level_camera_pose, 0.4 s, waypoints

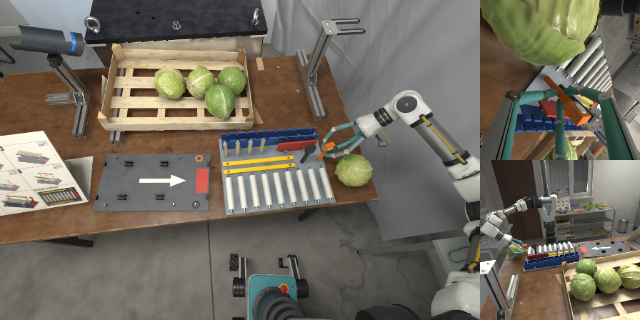R 357 783 398, -61 76 -20, -72 -65 -26, 14, tips 0 -12 199, 13 7 199, -11 7 199. Base. Camera 868, 3 91 41, 100 -3 0
R589696350439576480428435474014t500500500i500500500m500500500 B500500500

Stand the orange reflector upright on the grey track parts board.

R589697349439576480428435474013t500499500i501500500m499500500
